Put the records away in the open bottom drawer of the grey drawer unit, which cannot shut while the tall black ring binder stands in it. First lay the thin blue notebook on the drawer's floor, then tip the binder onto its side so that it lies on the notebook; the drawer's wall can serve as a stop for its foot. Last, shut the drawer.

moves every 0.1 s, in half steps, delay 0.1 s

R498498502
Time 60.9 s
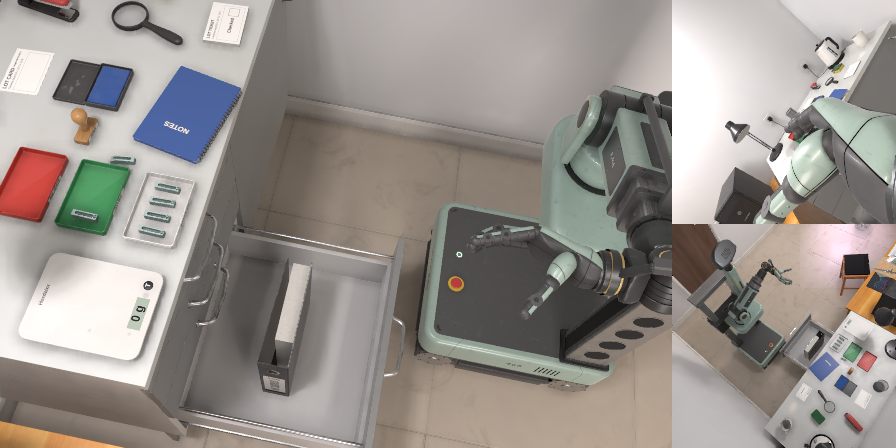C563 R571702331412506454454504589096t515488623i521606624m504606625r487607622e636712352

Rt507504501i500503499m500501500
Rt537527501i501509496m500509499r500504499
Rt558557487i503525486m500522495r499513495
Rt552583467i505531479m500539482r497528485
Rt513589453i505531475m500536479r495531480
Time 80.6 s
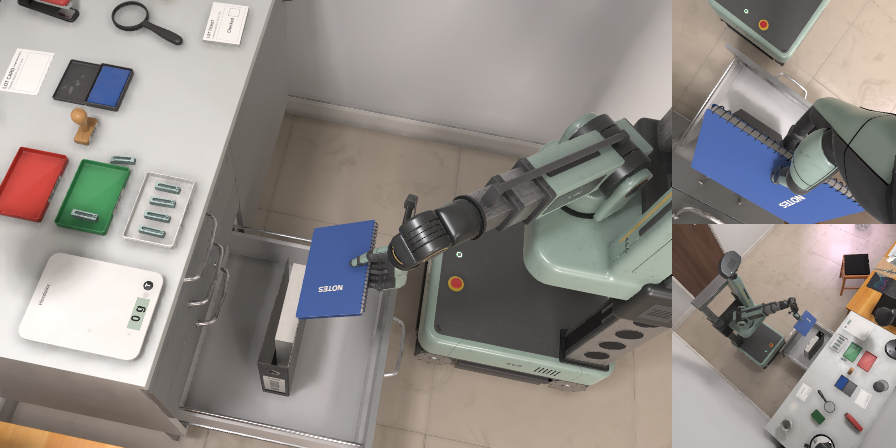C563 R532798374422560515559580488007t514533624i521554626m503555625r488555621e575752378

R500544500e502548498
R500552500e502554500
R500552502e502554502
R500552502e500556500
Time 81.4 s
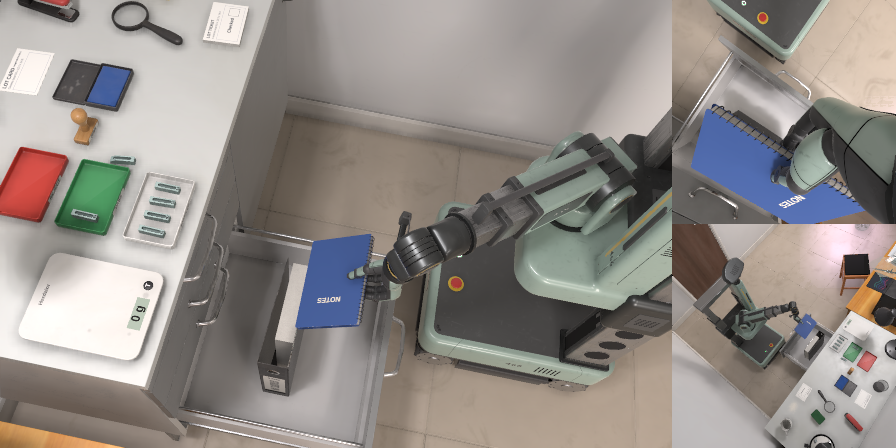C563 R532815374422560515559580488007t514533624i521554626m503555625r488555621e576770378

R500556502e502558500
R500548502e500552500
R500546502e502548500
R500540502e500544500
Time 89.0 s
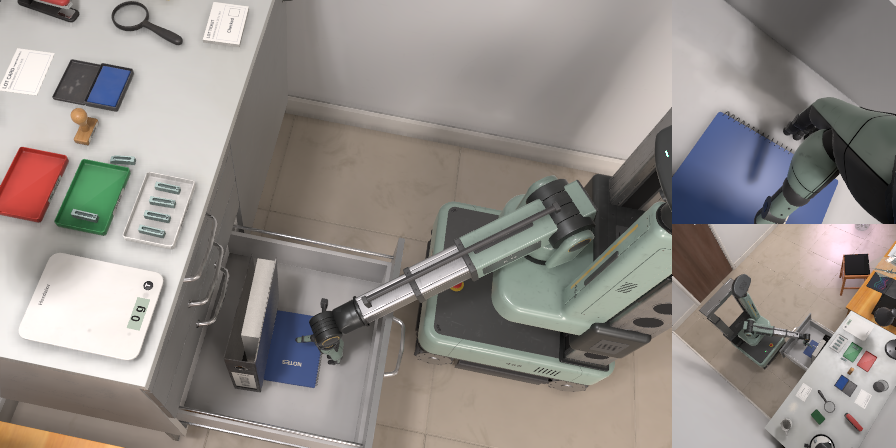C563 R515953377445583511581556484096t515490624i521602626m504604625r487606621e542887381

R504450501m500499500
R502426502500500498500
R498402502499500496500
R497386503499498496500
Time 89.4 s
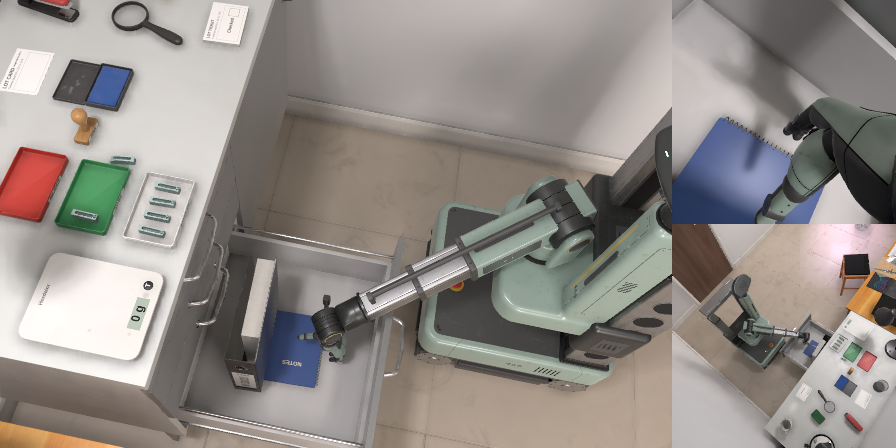C563 R516942377446583511582555484096t515491624i521602626m504603625r487604622e542878382

R493374504499498494500
R491368504499498494500
R489364504499498494500
R489362504499496494500
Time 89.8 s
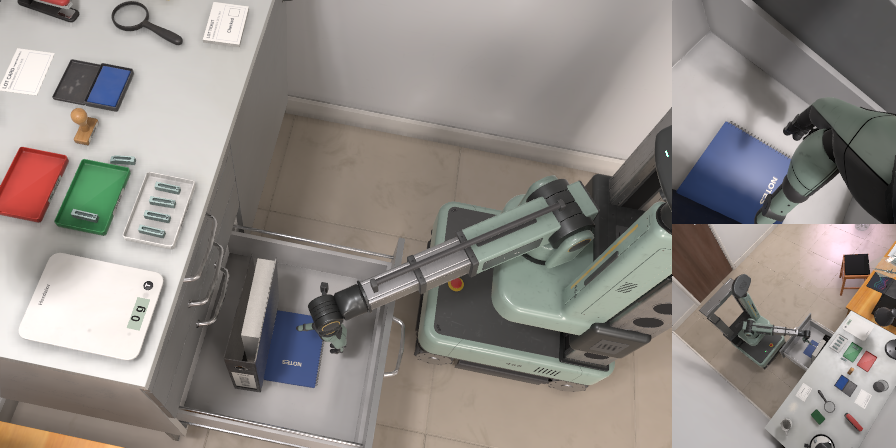C563 R515921378448585509584552485096t515491624i521602626m504603625r487604622e540859383

R489362506500496492500
R487364507
R475374507501498494500
R457386509499498494500
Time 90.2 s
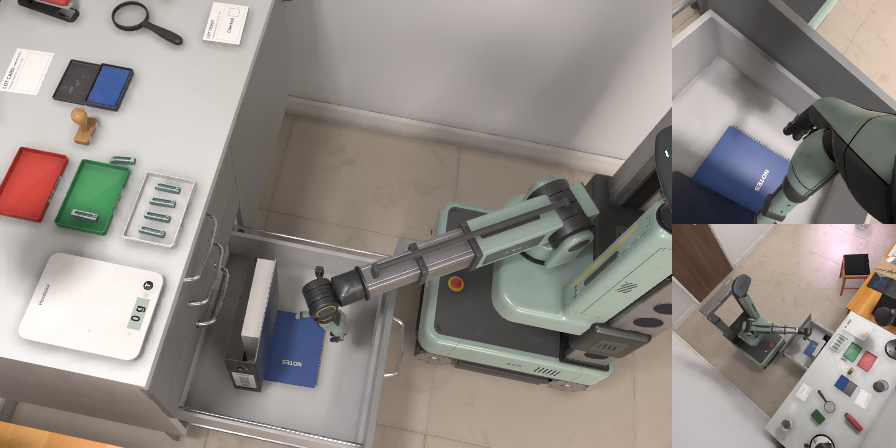C563 R513898379452587508586549487096t515491624i521602626m504603625r487604622e536840384

R429406513499498494500
R406422518499498494500
R390436522499498494500
R390444522499498494500
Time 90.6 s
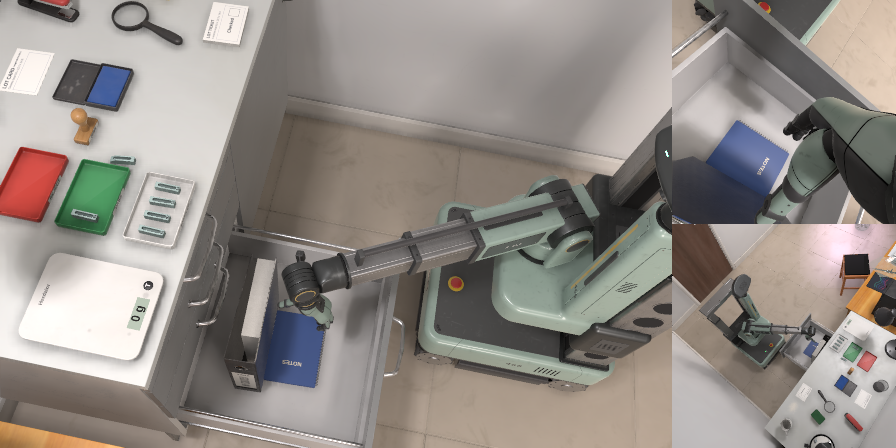C563 R499884381455589506588546487096t515491624i521602626m504603625r487604622e521828386

R408456518
R434468514
R463482508
hold
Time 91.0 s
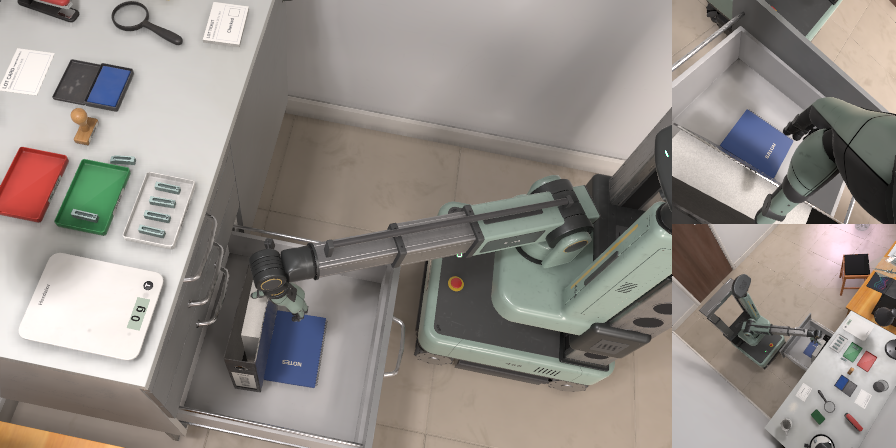C563 R486878384456590506589544488096t515491624i521602626m504603625r487604622e507823388

hold
hold
hold
R488506503
R477514505
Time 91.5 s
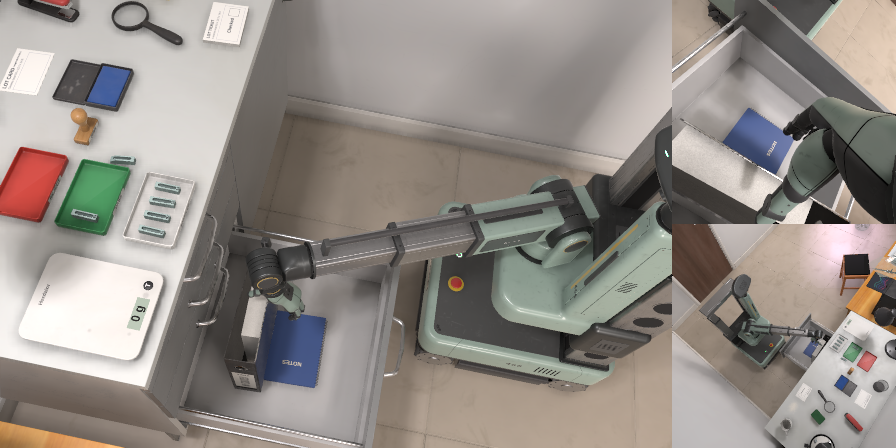C563 R486878384456590506589544488096t515491624i521602626m504603625r487604622e507823388

R457526509
R447536511
R445544510
R453546508
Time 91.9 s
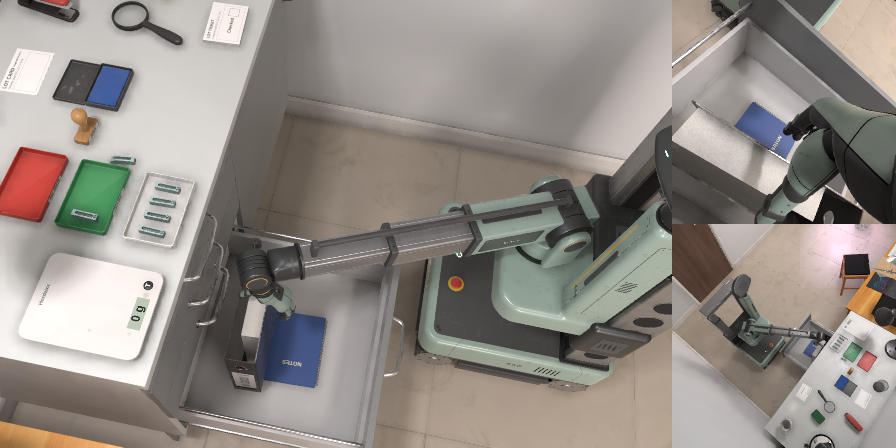C563 R478883386456590506589544488096t515491624i521602626m504603625r487604622e499827389

R469546507
R484546503
R494540501500500500500
R498530500
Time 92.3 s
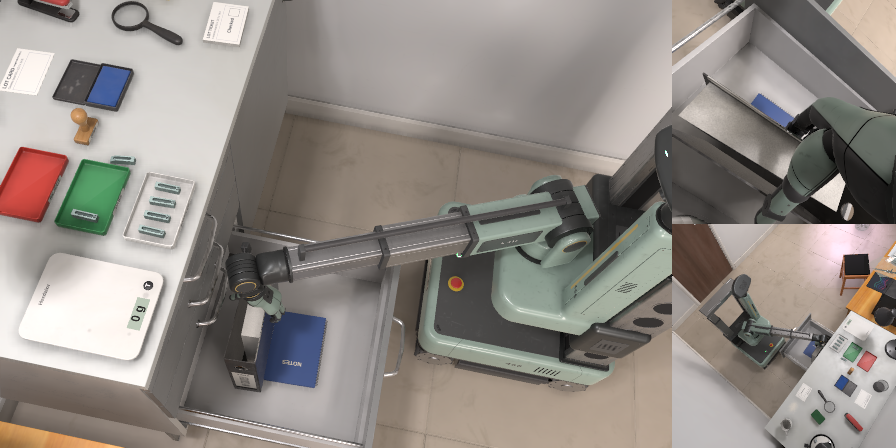C563 R474891386456590506589544488096t515491624i521602626m504603625r487604622e495834389

R498518502
hold
hold
hold
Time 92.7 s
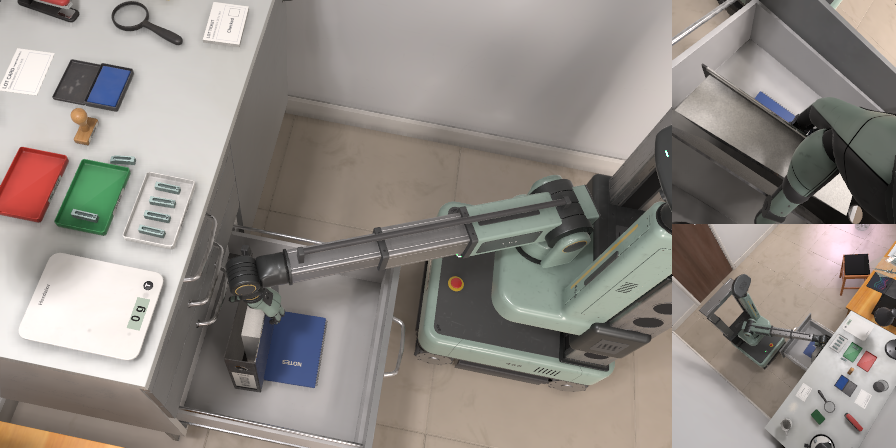C563 R473894386456590506589544488096t514489623i521602626m504603625r487604622e495836389

R500500500
Rt501502501
R506498499500500498500t501499500i500499500m500497500r500497500
R518496498499500496500i500498500m500495500r500495500
R534494497499500494500m500495500
R552492493498500490500t500501500m500495500r500495500
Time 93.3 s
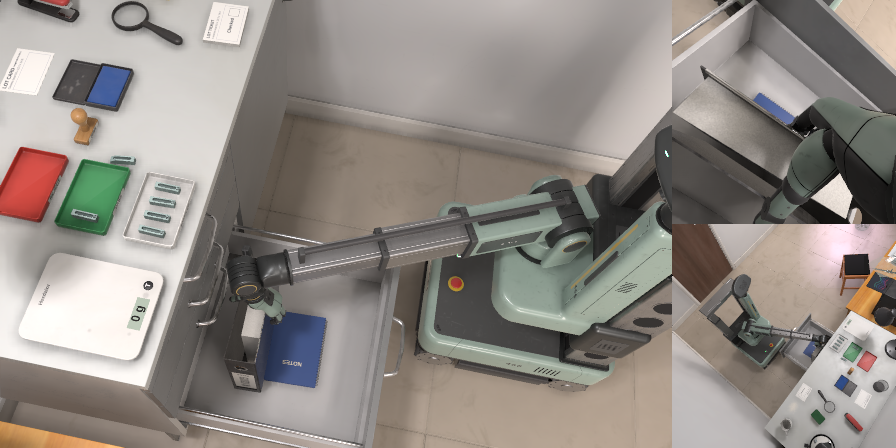C563 R476893386458590506589543488096t515486622i521596627m504599625r487600622e496836389

R564490492499500488500m500495500r500495500
R570492491499502486500i500504498m500495500r500495500
R572494491t500501501i500508498m500495500r500495500
R572500491498500492500m500495500r500495500
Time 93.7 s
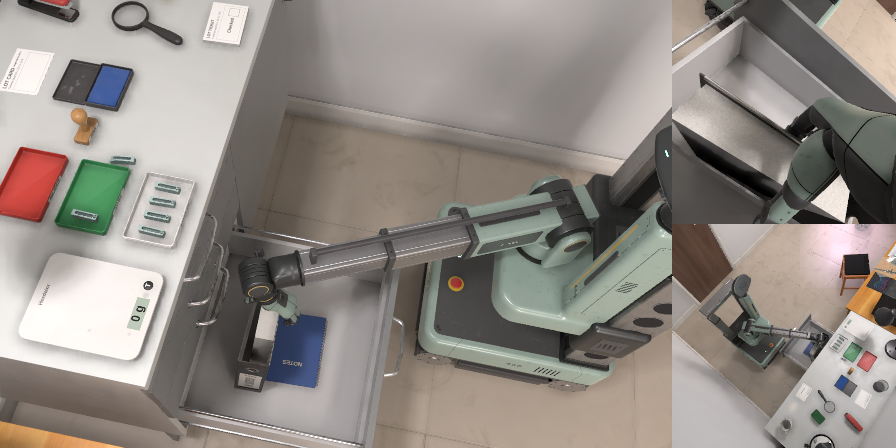C563 R487892384463593506592537487096t515484622i521596627m504593625r487594622e504835388

R572506493500500498500t500502501m500495500r500495500
R572514493501500506500i500503499m500495500r500495500
R568524493502502518500m500495500r500495500
R562536493504502528500m500495500r500495500
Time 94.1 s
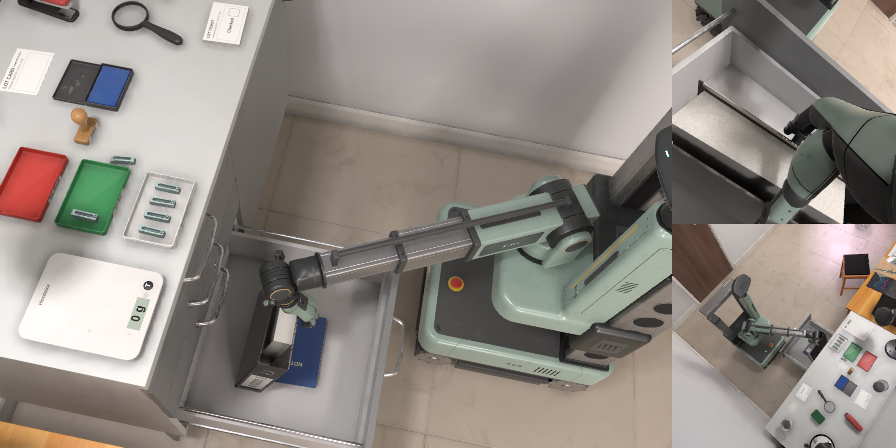C563 R499893382460591506590541487096t515481620i521603625m504587625r487588622e518836387

R554546494504502538500m500495500r500495500
R548548494505502544500t500504502m500499500r500503500
R542558495506502548500t500515504i500495502m500497500
R538568496506504548500t500532506i500486503m500492499
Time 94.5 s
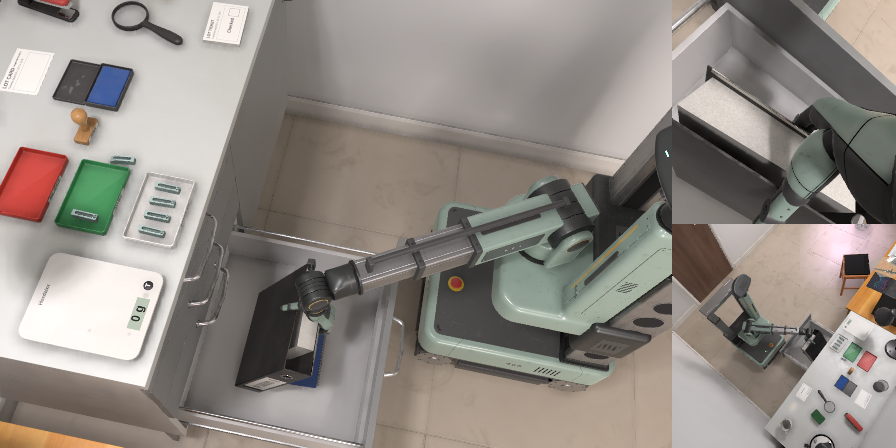C563 R508901381440579510578561488095t515486622i521602626m504589625r487590622e539843385

R530578496506504548500t501546503i499477503m500483497r500494500
R523586495508504547500m500480497r501490500
R522586495508502545500i499483502m500480496r501489500
R519588494507502543500t502529500i499487502
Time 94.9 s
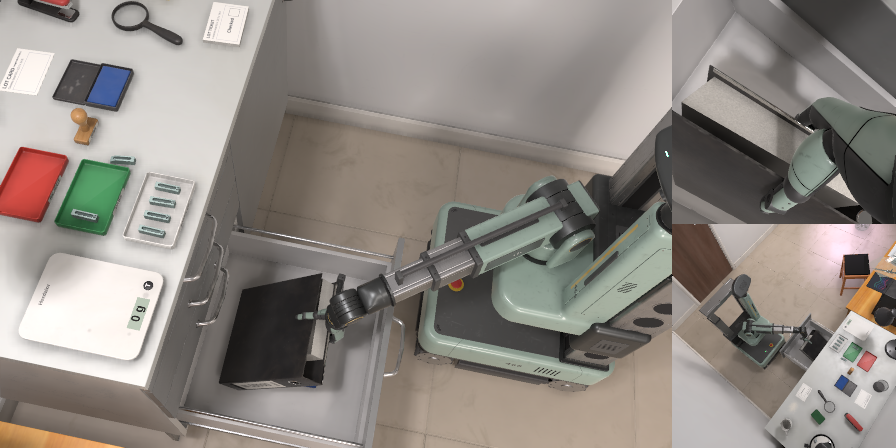C563 R511914381420558515557581490070t515505626i520592627m504589626r487589622e557858383

R521582493506502536500i500488502m501480496r500492500
R525576493504500526500
R527562494501500514500t500528500i500483502m501482497r500494500
R524548497499500506500r501496500
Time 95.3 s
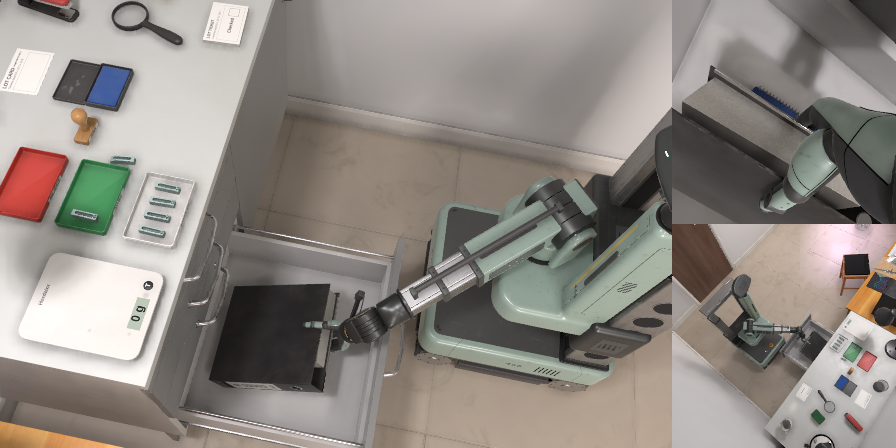C563 R515927380411542517541591492072t516504626i521595627m504587626r487588622e569873381

R518532498500500502500
hold
hold
R500500500
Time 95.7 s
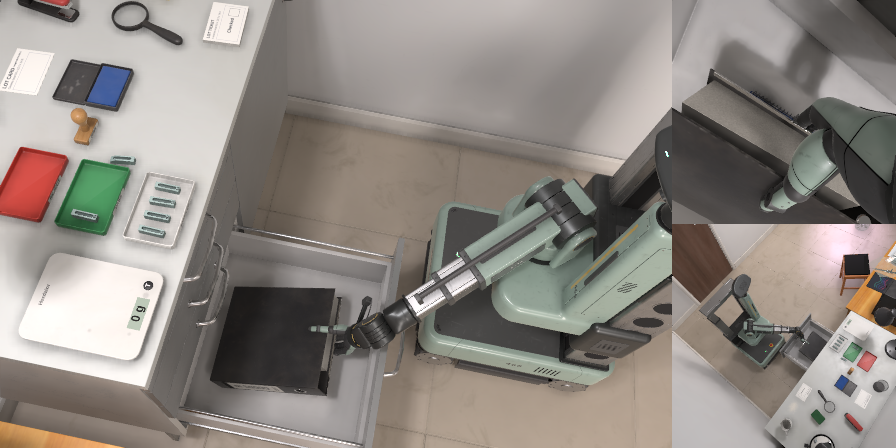C563 R517932379410539518538592493070t515505626i521593627m504586626r488588622e572878380

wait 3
Rt499499501i500499500m499501499r499500499
Rt497482496i501506498m499502498
Rt497477494i501506498
Rt497474489m500498498r500497499
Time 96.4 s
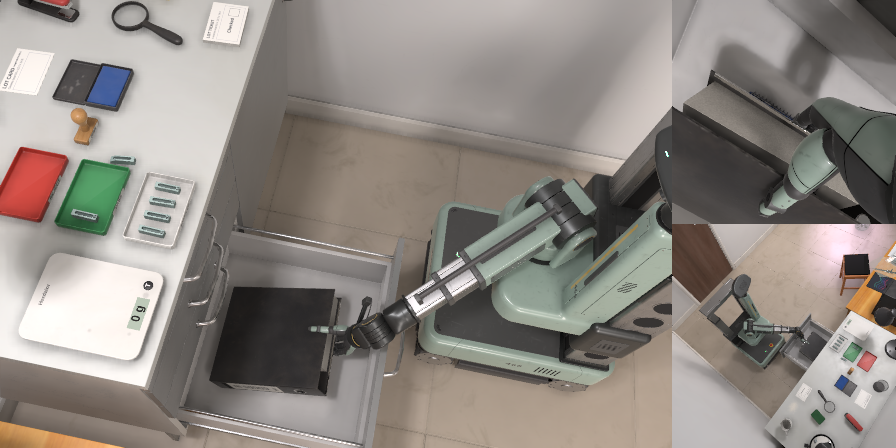C563 R517932379410540518539592493084t514494625i521597626m504590625r487590621e571877380

Ri500502499m500494499r500493499
Rt499492496i500502499m501490500r501490500
Rt500501500i500503498m501488500r501488500
Rt500503502i500502499m501489501r502488501
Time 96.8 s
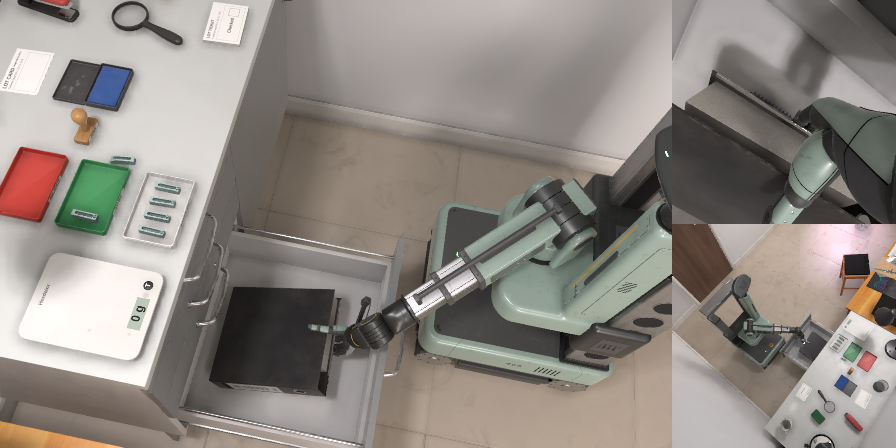C563 R517932379410540518540591493096t511474616i522600625m504587624r487587621e571877380

Rm501490501r501490501
R500496500498500500500m501494502r501495501
Rm500499501r500501501
Rm499505500r499506500
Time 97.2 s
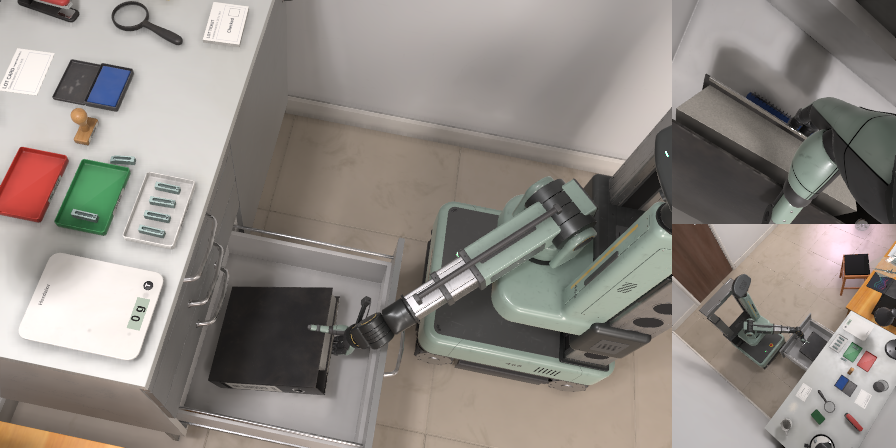C563 R517932379410541518540591493096t511477618i522602624m505582627r488582623e571877380

Rm498508497r498510498
Rm497507496r498508497
Rm497505496r498505497
Ri500501500m499496498r499497498
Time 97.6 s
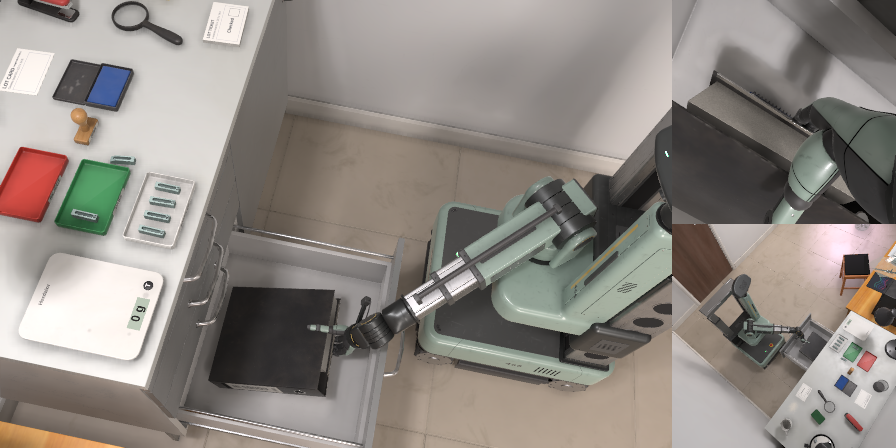C563 R517932379410540518540592493096t511477618i522602624m503595624r486595621e571877380

Ri501501499m500494499r500495499
R502506502499500496500i501502499m500495499r500495499
R504518501498500492500i501503498
R506536501497500484500r500497500
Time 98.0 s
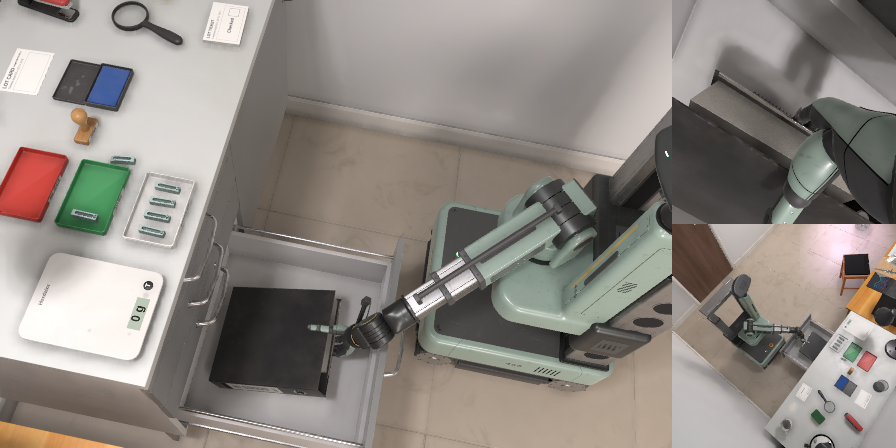C563 R517932379410541518540591493096t511476618i522604623m502594623r486595619e571877380

R508548498496500480500i500501499
R506558499494500475500
R504560499494500473500i500500499
R502556500494500475500i500501499m500498499
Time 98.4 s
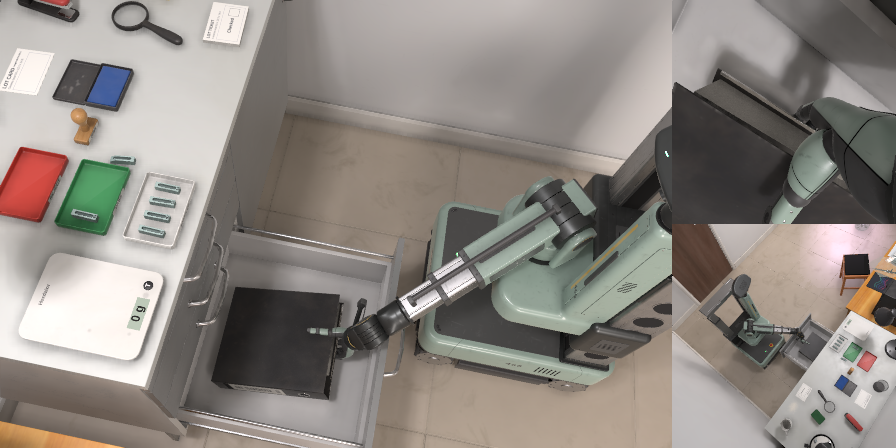C563 R518942379416551517550586491096t511476618i523607621m502593622r486594619e566883380

R500548500495500477500i500502498m499498498
R500540500494500481500i501503498m499499499
R500534500494500481500
R508526500494500483500
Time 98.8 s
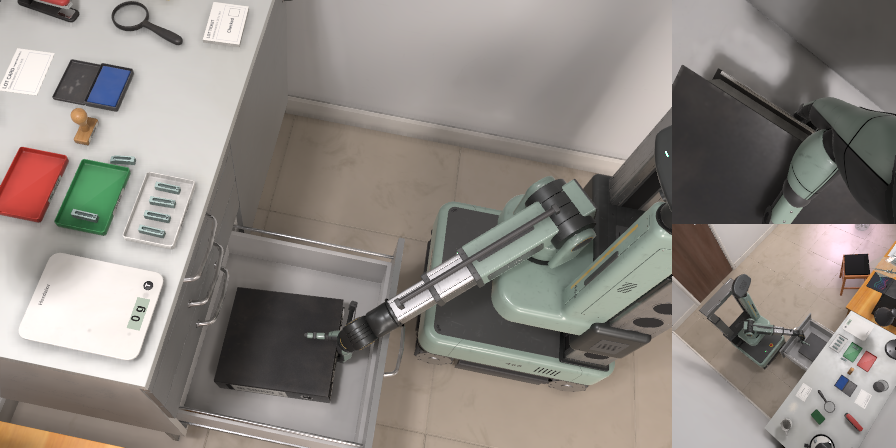C563 R518951379422561515560579489096t511476618i523609619m501590621r486594619e560888381

R516518499497500484500i500503499r500498500
R524516497497500486500i500508497r500500499
R530510496497500484500i501512496r500501500
R532506495497500486500i501514495r500501500
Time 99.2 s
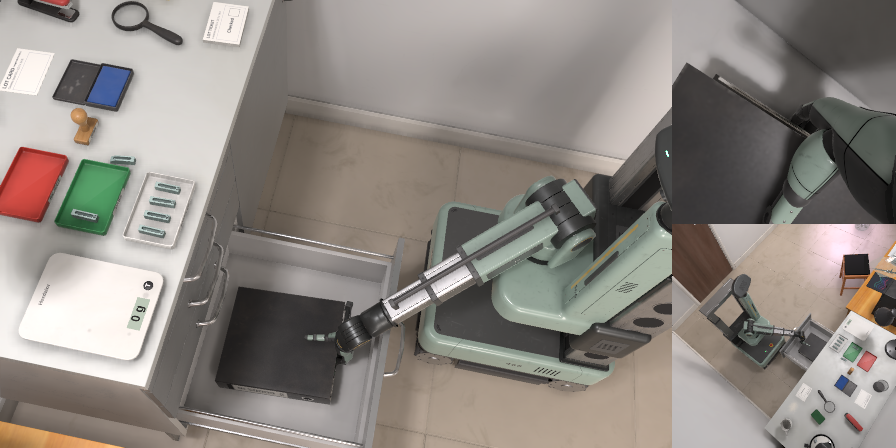C563 R521954378428568514567573488096t511476618i523599621m501591621r486594618e559889381

R532504495497502488500i501514495m500499499
R530496496498502492500i501513495m500497498r500497499
R528484496499500494500i501511496m500496498
R522462497499500494500i501504498m500498499
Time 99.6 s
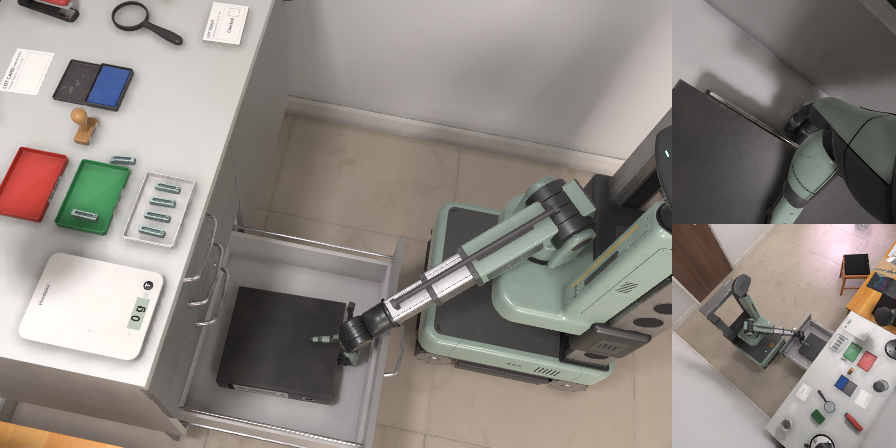C563 R526954377433573513572568486096t511476618i523604617m501590620r486593618e561888381

R514442499498500492500i500499499
R508436498498500492500t500497499
R504442499499500494500t500495497
R500460500499500496500t500495497
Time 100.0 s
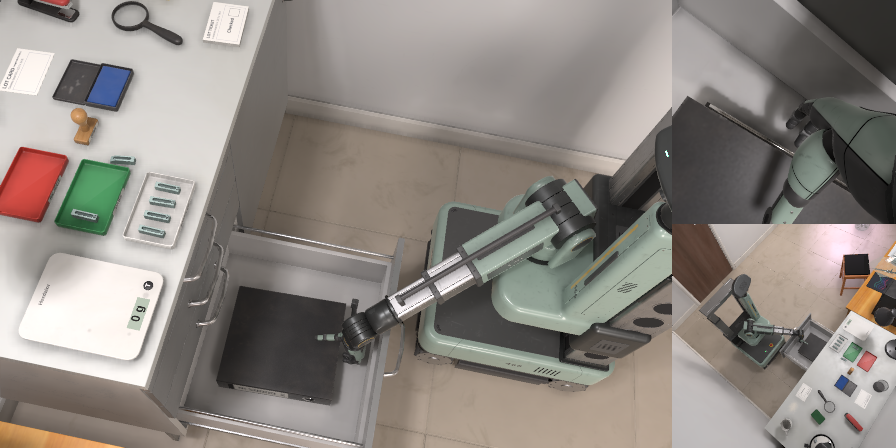C563 R529945377436576513574565486096t511475617i524606616m501589619r486592618e561879381

Rt500495497
hold
hold
hold
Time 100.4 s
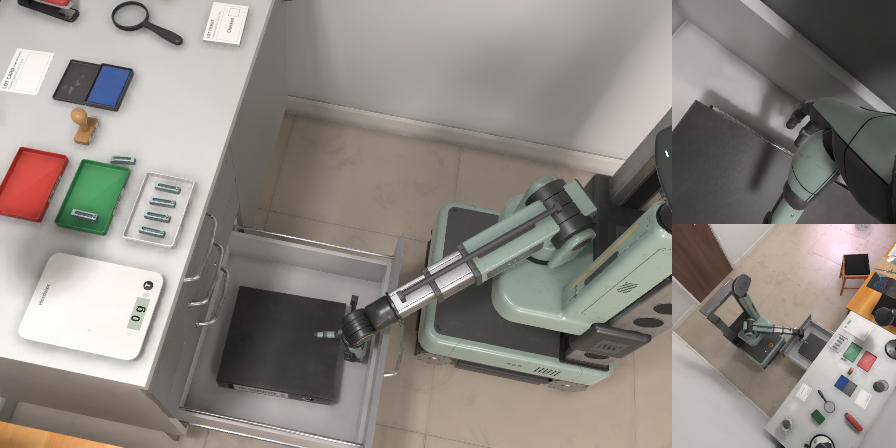C563 R529942377437577512575564486096t511470614i524606616m501589619r486592618e561877381

R500482500t504519509i498520495m503497506r502493504
R500460500t504523510i498516498m503494506r502490504
R500426500500500498500t503524509i498509501m503490505
R500398502t501516503i499494505m501494501r500494501
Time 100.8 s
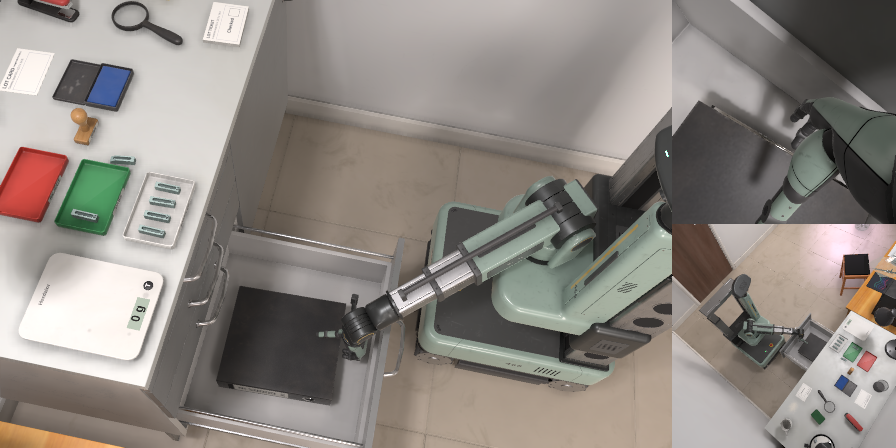C563 R529936377437577512575564486096t515490624i522622614m504584625r487583621e561872381

R500376500t500512501i499490507m500495500r500495500
R502366500500500498500t500508500i500489507m500497500r500496500
R511364494t500505499i500489506m500497500
R523366485500500498500t500503498i500489505
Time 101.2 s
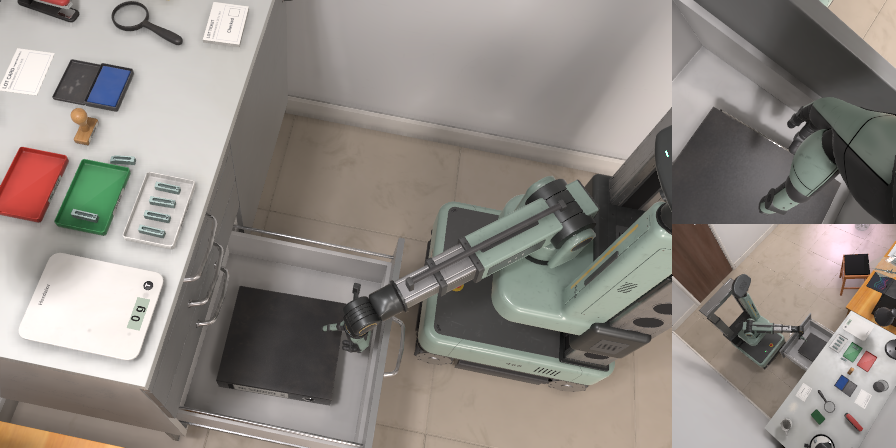C563 R530915376438578512576563486076t515503625i521610622m504578625r487578622e561855382

R536372476500500498500t500506499i500489503
R548378467500500498500t500509500i500491502
R563396462500500498500t500510500i500492501
R579416456t500505500i500492500
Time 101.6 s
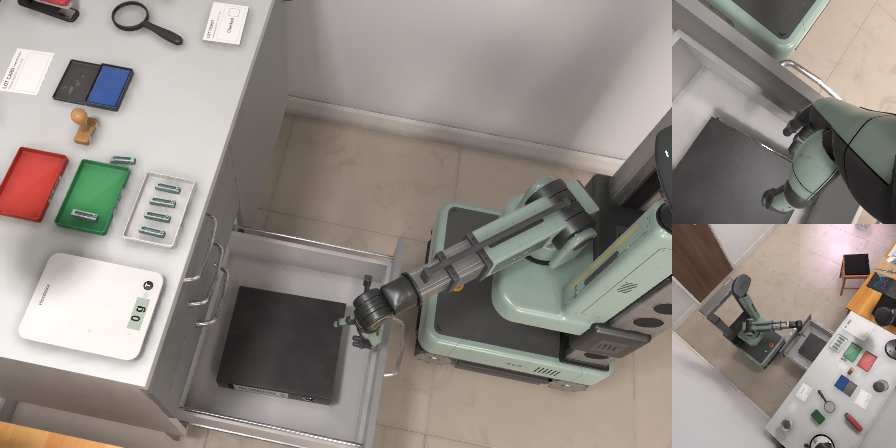C563 R537894371439578512577562485061t515512624i521598625m504578625r487578622e568838378

R597446448t500504500i500490500
R611470443t500503500i500489500
R615496444501500504500t500502500i500489500
R611518447502500508500i500489500
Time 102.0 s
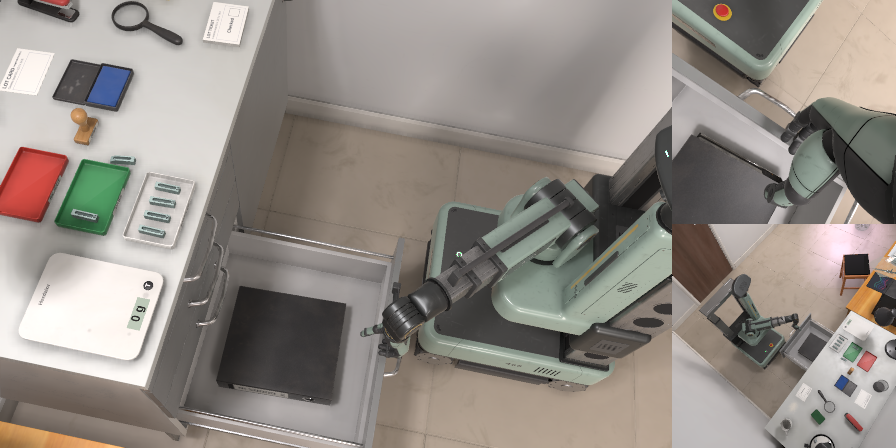C563 R555887362439578512577563486050t515516624i521585625m504578625r487578622e583832371

R604550453502500518500t500508499i500497500m500497500
R592574462503500524500t500500501m501500500
R572588472504500528500t500499500i500498500m500501500
R547588482504500526500m500501500
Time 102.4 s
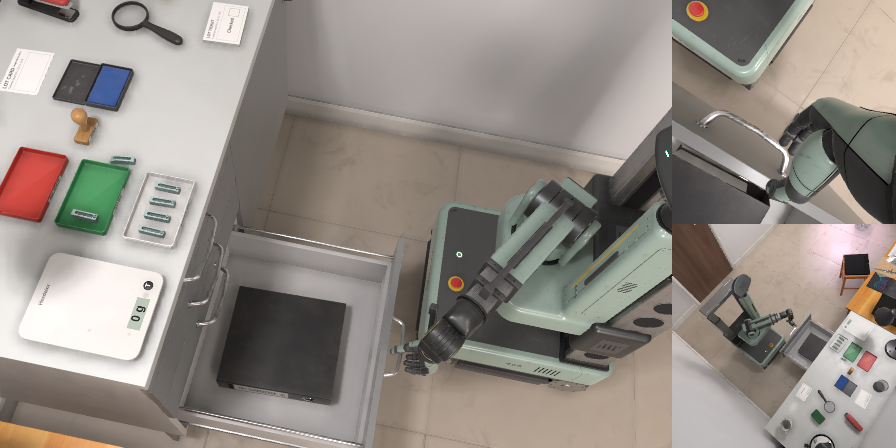C563 R570898355429569514568572487046t515518625i521581626m504577625r487578622e603842366

R523582491503500522500
R505572497502500518500
R498556500501498514500
R496540501500498510500
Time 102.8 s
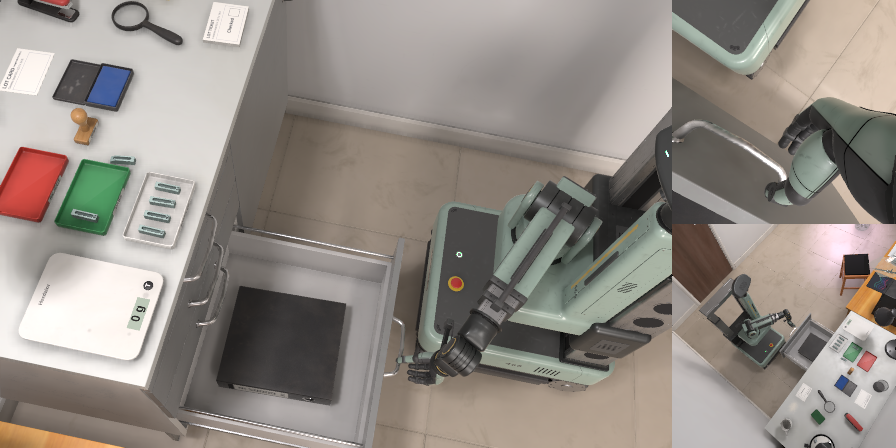C563 R572909353422560516559580489046t515516624i521578625m504577625r487578622e610852365

hold
R498510500
R498502502500500500500
hold
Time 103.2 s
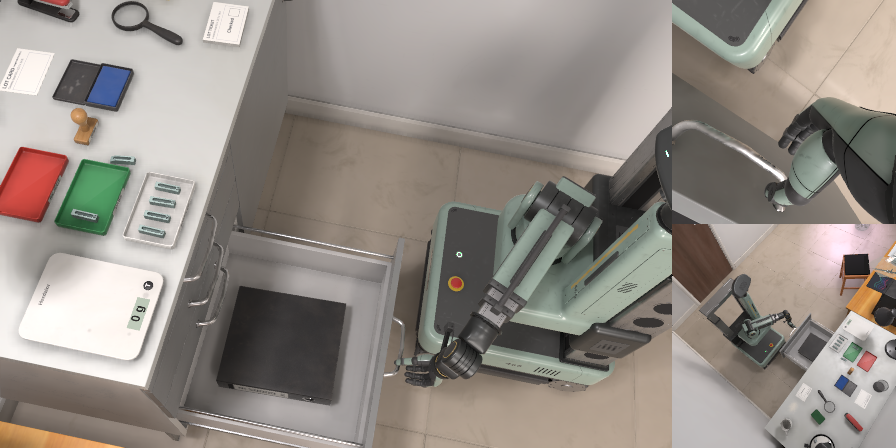C563 R572914353420557515556582489046t515516624i521577625m504577625r487578622e611857365

hold
R500498500
hold
hold
R500496500
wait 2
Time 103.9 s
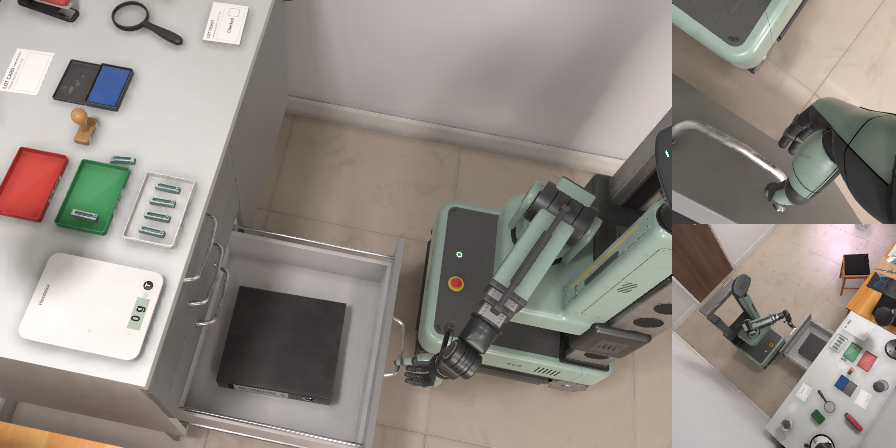C563 R572913353420557515556582489046t515516624i521577625m504577625r487578622e611857365

hold
R492500502
R486500503
R472500504
R460498507
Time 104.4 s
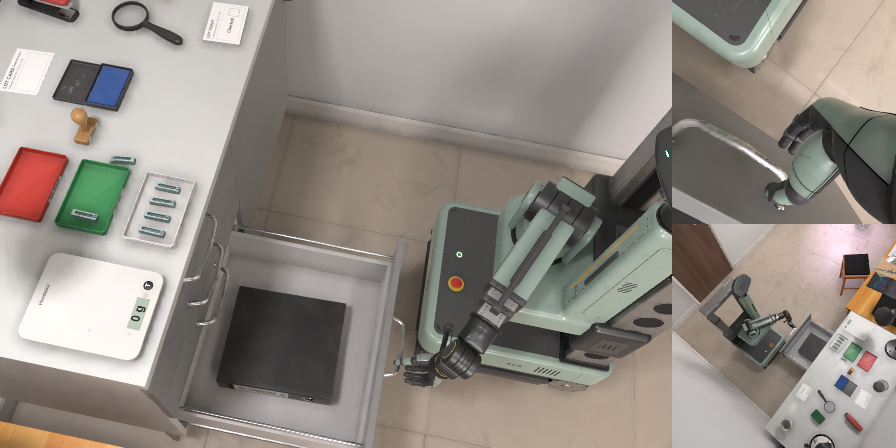C563 R571913354420557515556582489046t515516624i521577625m504577625r487578622e609857365

R449498509
R441498511500500502500
R427500514
R408502518500500502500
